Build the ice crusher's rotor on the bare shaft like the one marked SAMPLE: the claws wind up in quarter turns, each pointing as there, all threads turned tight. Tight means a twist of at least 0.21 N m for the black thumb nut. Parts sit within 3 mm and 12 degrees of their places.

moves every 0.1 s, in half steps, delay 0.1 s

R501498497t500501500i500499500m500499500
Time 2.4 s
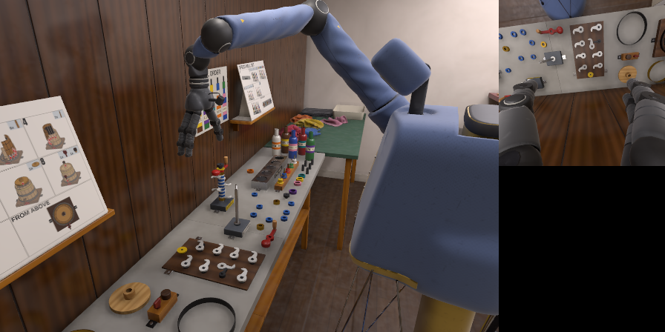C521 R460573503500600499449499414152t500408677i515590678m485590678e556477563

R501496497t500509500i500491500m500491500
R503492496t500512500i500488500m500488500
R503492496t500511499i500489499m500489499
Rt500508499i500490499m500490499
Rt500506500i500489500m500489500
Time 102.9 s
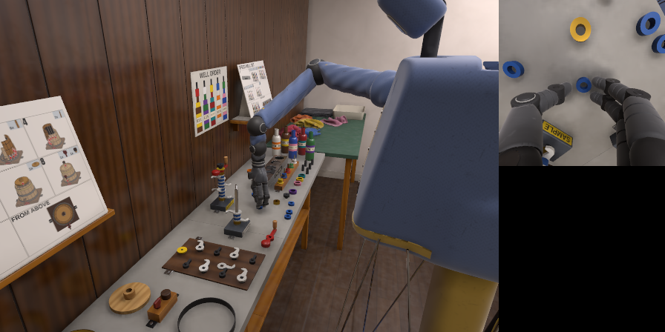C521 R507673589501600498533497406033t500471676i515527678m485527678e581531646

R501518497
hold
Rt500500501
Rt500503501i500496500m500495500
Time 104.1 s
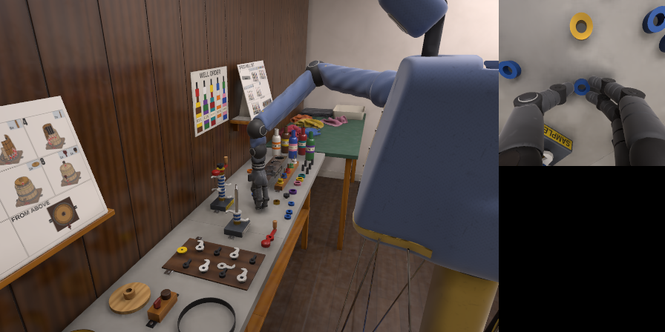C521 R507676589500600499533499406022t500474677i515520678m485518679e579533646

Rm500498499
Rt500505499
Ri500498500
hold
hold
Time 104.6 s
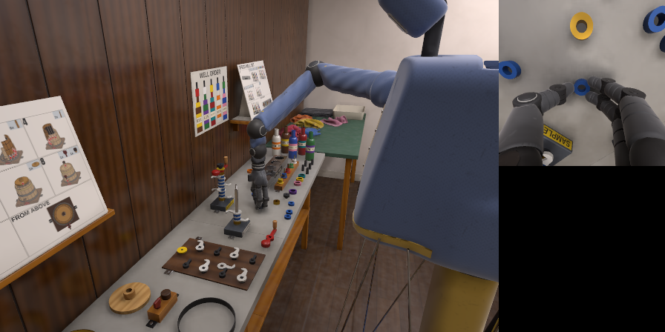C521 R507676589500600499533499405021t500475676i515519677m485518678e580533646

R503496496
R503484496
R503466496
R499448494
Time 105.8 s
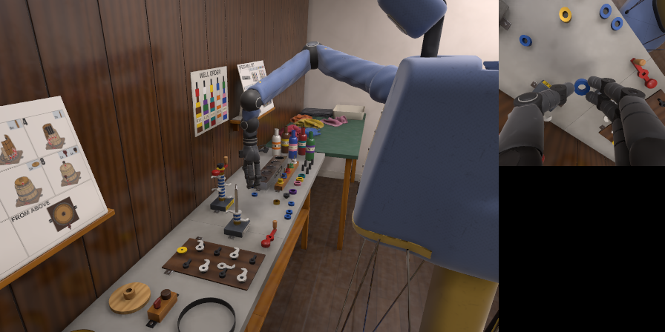C521 R496639571500600499533499406021t500475676i515519678m485518678e571510638

R449414416e443450445
R447428412e440460442
R450456413501500502500e435480442
R453484420e434500445
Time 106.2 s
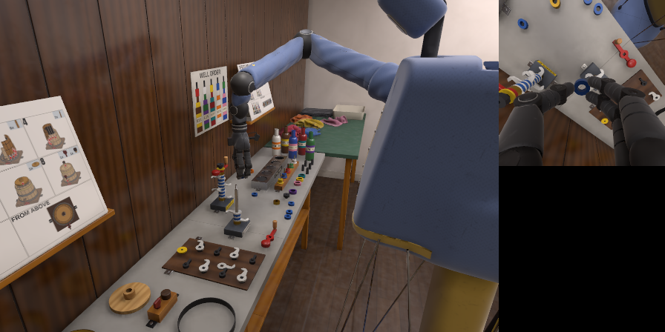C521 R486621554500600499533499405021t500475676i515519678m485518678e559499626

R464504437e446510457
R475506457
R490504478
R498498492
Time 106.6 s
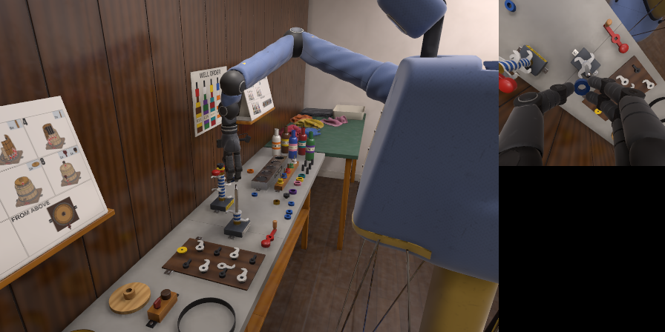C521 R478620541500600500533500405021t500476676i515519678m485518678e548498616

hold
hold
hold
hold
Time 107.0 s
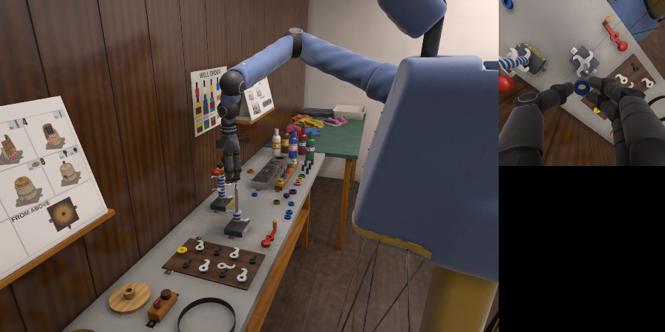C521 R478620540500600500533500405021t500476676i515519678m485518678e548498616

hold
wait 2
R520502495
R532508494
R528512493
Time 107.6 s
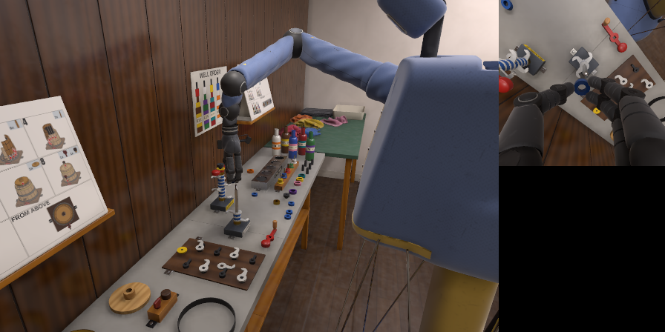C521 R480621540500600500533500406021t500476676i515519678m485518678e548499616

R515516495
R505520496
R500526496
R500530496
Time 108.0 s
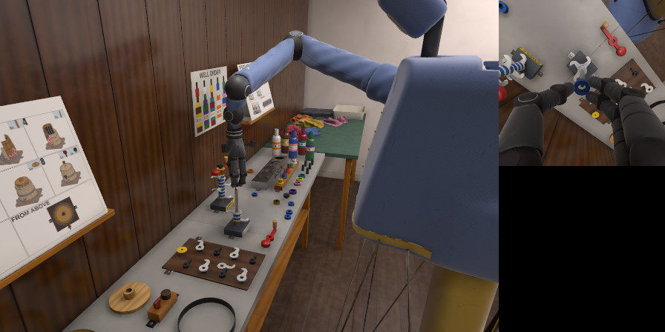C521 R483625540500600500533500405021t500476676i515519678m485518678e549501618

R501536497e490520498
R501544497i500497499m500496498e488526499
R501554497m500497498
R501568497500500500500t500502500i500497499m500499500
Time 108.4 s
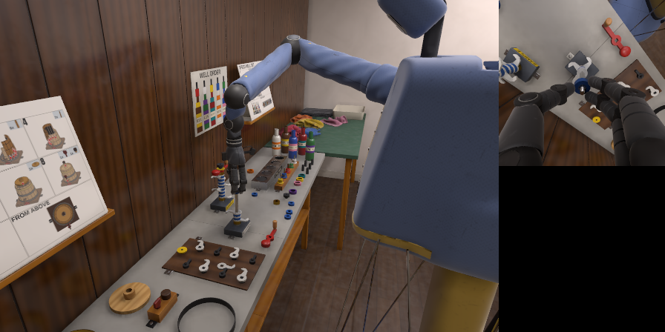C521 R483633540500600500533500405019t500476676i515520678m485516677e547505617

R500578496
R500574496
R501564497
R501544497m500501500e489530496
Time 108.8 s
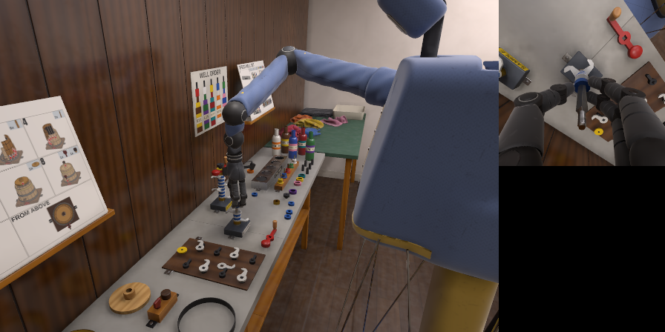C521 R483649540500600500533500405020t500476676i515520678m485516678e543516617

R500528496t500503499m500499500
R500510496
Rm500499500
hold
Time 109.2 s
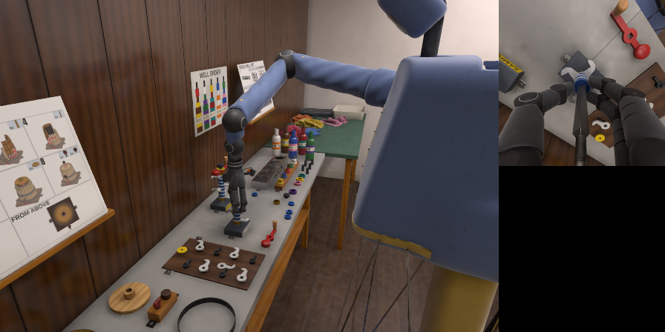C521 R482654540500600500533500405020t500476676i515520678m485517678e541520617

Rt500504499m500498499
Rt500503499
Rt500501500i500499500m500499500
Rt500499500i500501500m500501500
Rt500498500i500502500m500503500
Rt500497500i500504500m500504500
Rt500496500i500504500m500504500
Rt500497500i500504500m500504500
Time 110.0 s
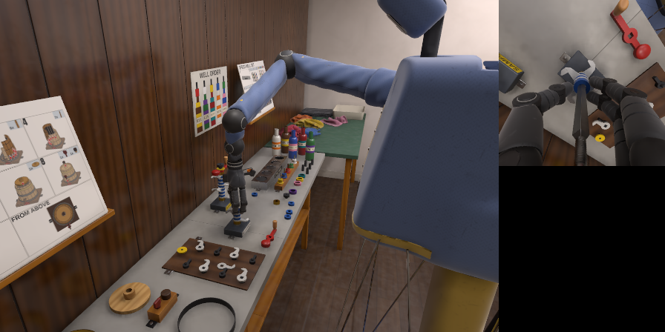C521 R482654540500600500533500405026t500473676i515523678m485520678e541520617

Rt500501500m500506500
R501494497t500501500i500503500m500506500
R494484496t500501500
R483472492t500499500
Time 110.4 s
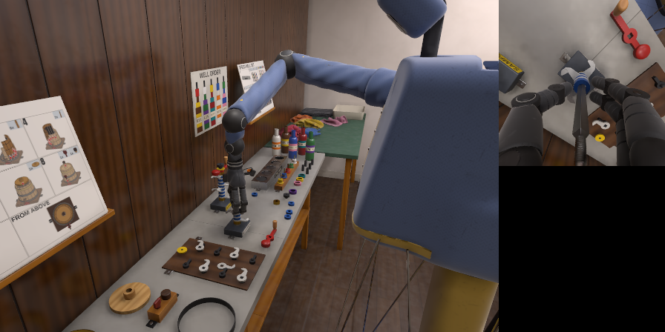C521 R482654540500600500533500405032t500472676i515526678m485526678e541520617

R466470485500496500500
R450474475500494500500
R446484455500492500500
R446494433500488500500e447500439
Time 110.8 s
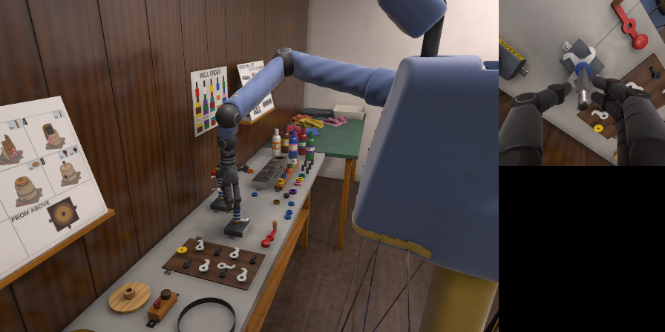C521 R474649536500600499535500406034t500471676i515527678m485528678e538518613

R455504409500484500500e437504423
R460510391500480500500
R468516380500478500500
R471516379500476500500
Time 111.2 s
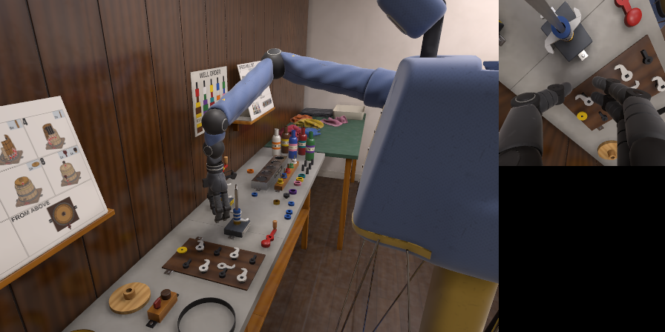C521 R465650517501600499547499412034t500471676i515527678m485528678e526518598

R476518379501476502500e443520407
R476520379499478503500e447516401
R478522382498480501500
R479524390498484501500
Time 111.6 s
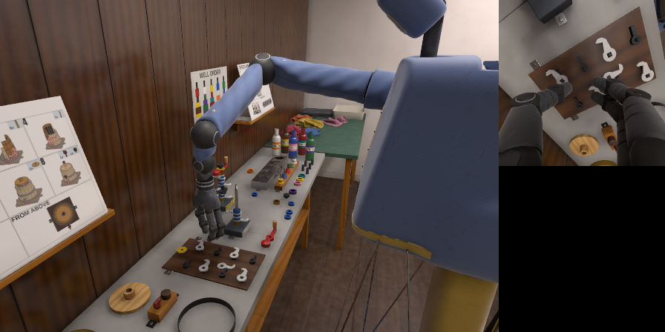C521 R460655492501600499561499421034t500471676i515527678m485528678e513522577

R482526411498488501500
R487526435500492500500
R494528463
R500526482499498503500
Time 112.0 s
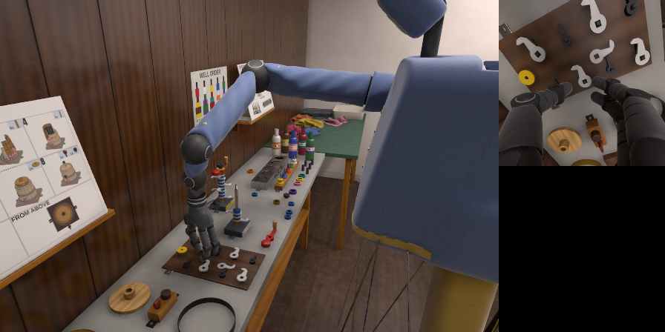C521 R456660475502600499567498426034t500471676i515527678m485528678e506527561

R501516497
hold
R502500499500500500500
hold
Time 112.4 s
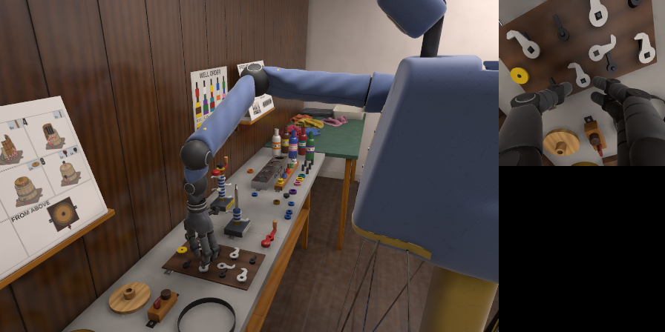C521 R456664474501600499567499426034t500471676i515527678m485528678e505530559

hold
hold
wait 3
R502504499502512499500t500499500i500501500
R503512501504526498500
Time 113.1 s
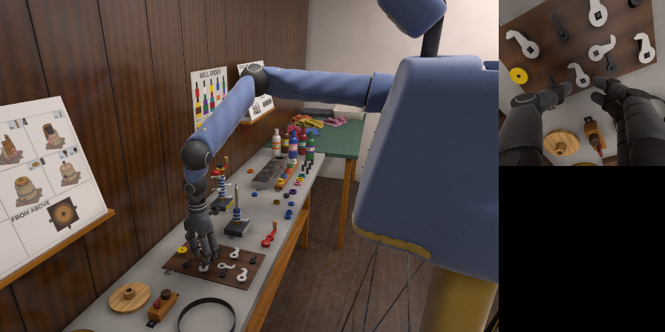C521 R456664474501600499567499426034t500471676i515527678m485528678e505530559

R503516501505536497500e495522489
R502518499505538497500
R503522496504526498500
R504526498502512499500
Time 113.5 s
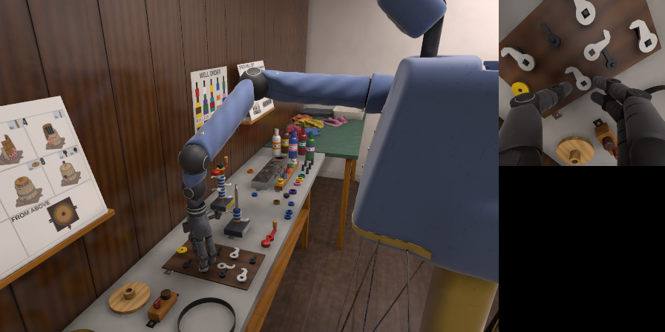C521 R456667474503600501549500413035t500470677i515528678m485528678e504534557

R503522501
R503520501t500504500i500496500m500497500
R502512499t500505500i500495500m500496500
Rt500505500m500496500
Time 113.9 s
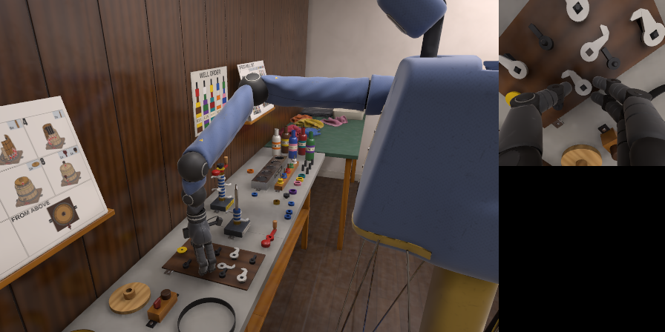C521 R457672474504600502544500410034t500471676i515528678m485527678e504539556

Rt500505500i500495500m500496500
Rt500505500i500495500m500496500
Rt500499500i500495500m500496500
Rt500502499i500499499m500499499
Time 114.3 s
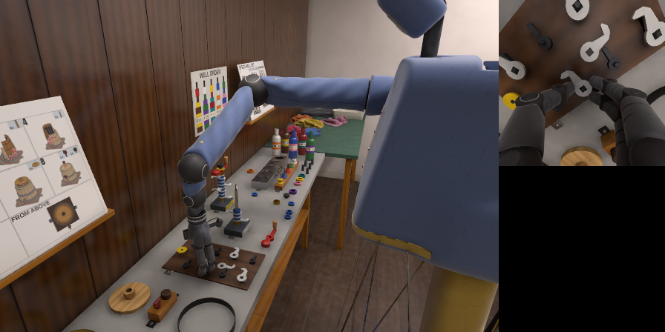C521 R457673474503600502544500410023t500476677i515522678m485523678e504539556

Rt500506498i500497499m500497499
Rt500510497i500496498m500496498
hold
Ri500494498m500494498
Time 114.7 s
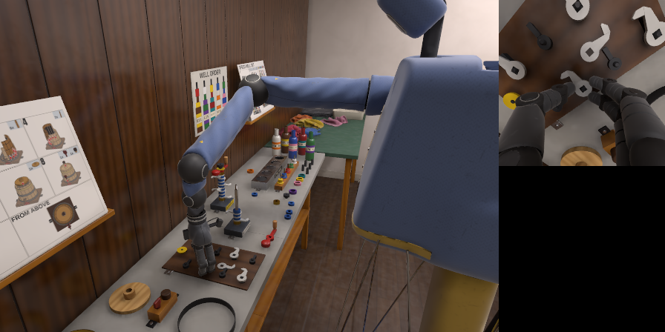C521 R457673474503600502544500410022t500477676i515522678m485522678e504539556

hold
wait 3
R503498501
hold
hold
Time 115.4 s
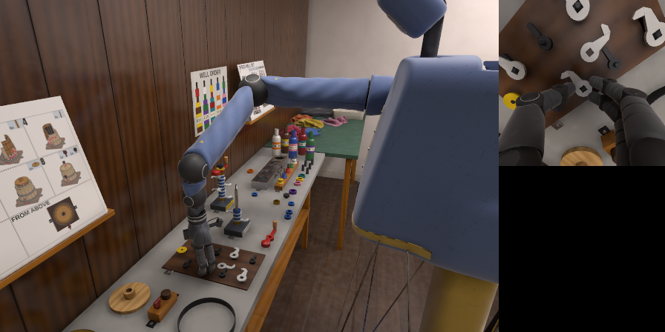C521 R457673474503600502544500410022t500478676i515522678m485522678e504539556

hold
R502488499
R502480499
R500474500
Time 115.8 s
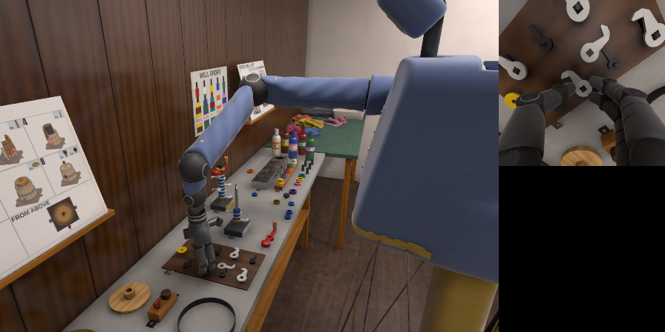C521 R457672474503600502544500410022t500478676i515522678m485522677e504539556

R502472499
R502460499
R502446499502494499500t500505498i500496499
R503426501500470500500t500503500i500497500m500498500e505434497
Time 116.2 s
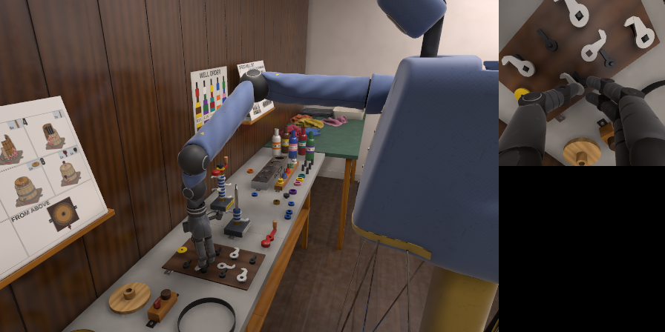C521 R457665475503600502545500411010t500484674i515517676m485517676e504535558

R506412504500448500500t500499503i500499502m500500502
R509410515500434500500t500499503i500499502m500500502
R513422523500430500500t500501502i500498502m500499502
R509454518500454500500t500504500i500495500m500496500
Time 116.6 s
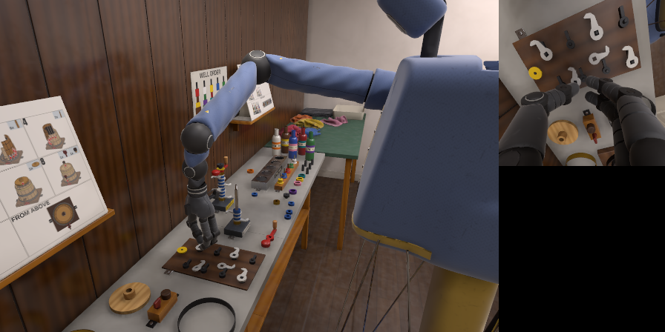C521 R458648477502600503575501434009t500484677i515515678m485517678e507519559

Rt500505500i500494500m500495500
R502500499t500505500i500494500m500495500
Rt500504500i500495500m500495500
Rm500495500
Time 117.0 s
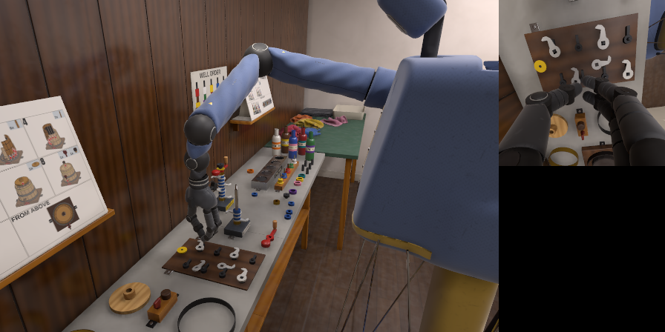C521 R458644479501600503583501445000t500490677i515509679m485512678e509513560

R501502497499500498500t500493500i500507500m500504500
R497514493496502495500t500484500i500516500m500514500
R492528488491504491500t500481500i500519500m500518500
R490536487489506485500
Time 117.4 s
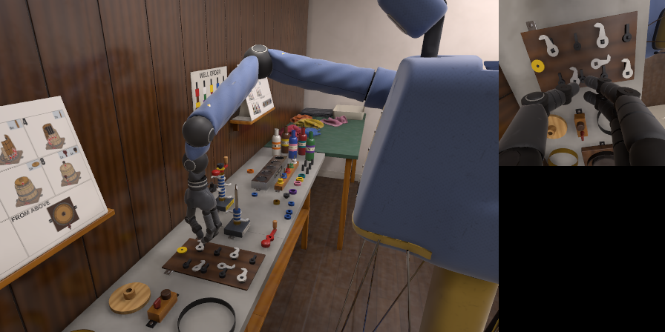C521 R458646478504600501583498444014t500481677i515517678m485518678e508514561

R489540485485508483500
R489540485483508482500
R491538486483508484500
R492538488484508485500
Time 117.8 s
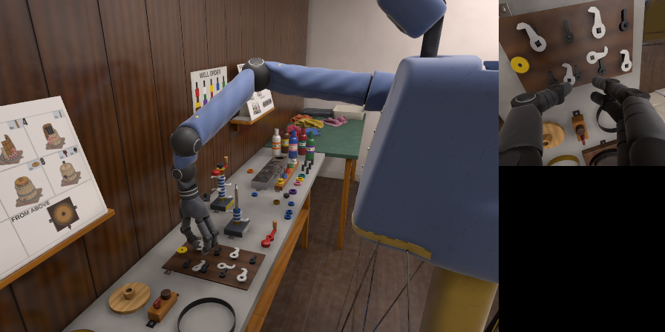C521 R456655475516598490578481441034t500471677i515527678m485528678e507526561

R492538488487508486500
R493540490491504491500
R498538490496502495500
R500532496
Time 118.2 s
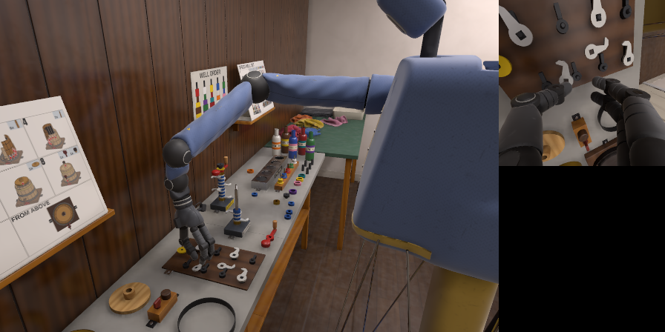C521 R454664473524595481574469440034t500471677i515527678m485528678e505537561

R501524497
R502516499
R502512499
R500510500
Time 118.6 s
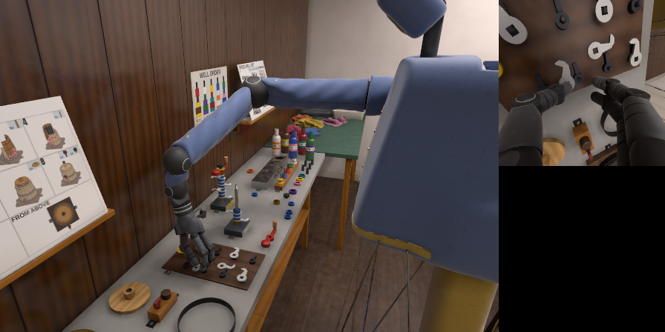C521 R454669472524595481574469440034t500471677i515527678m485528678e505541560

R502510499
hold
hold
R498506492t500498501e497506488
